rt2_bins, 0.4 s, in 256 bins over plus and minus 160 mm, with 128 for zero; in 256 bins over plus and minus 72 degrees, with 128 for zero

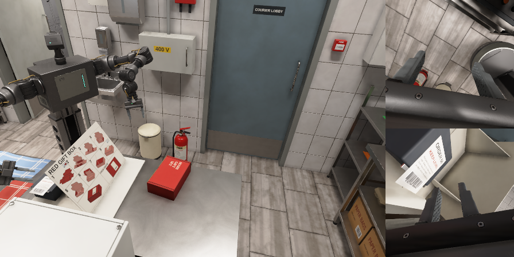R 555 -522 1047, 43 76 -49, -38 64 66, 30. L 526 180 1033, 21 -4 -98, -73 -67 -13, 80. Base. Camera 1661 -754 1930, -48 67 -57, 80 60 4

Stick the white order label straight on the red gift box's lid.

0 133 91 93 143 140 124 186 128 128 128 128 128 128 69 128 128 128
